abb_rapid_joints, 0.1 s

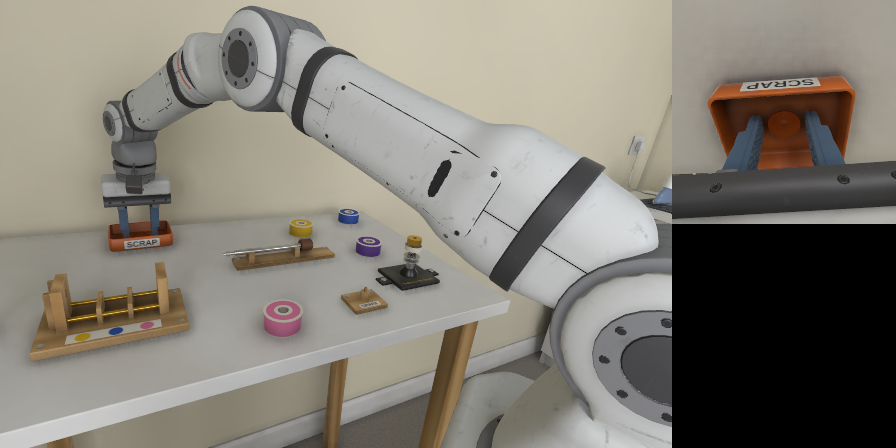R joints 9 64 48 -4 60 22, 815 -128 18, 13 -8 -99, 49 87 0, 39. Torso joints 471. Base. Camera 150 290 324, 45 -83 -34, -86 -50 9
MoveAbsJ [8.7,64.0,48.2,-3.6,59.6,22.3], vmax, fine, tool0;
g_MoveTo 38.8;
Set_torso [471.1];
Set_base [0.0,0.0,0.0];

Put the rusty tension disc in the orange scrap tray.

MoveAbsJ [8.6,62.0,49.0,-3.6,60.7,22.4], vmax, fine, tool0;
